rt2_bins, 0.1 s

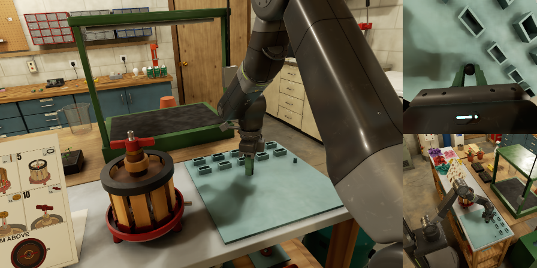R 607 -49 25, 1 0 -100, 78 -62 0, 23. Base. Camera -14 273 471, 88 -24 -41, -29 -96 -7

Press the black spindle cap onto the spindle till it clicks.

0 128 128 134 128 128 128 255 128 128 128
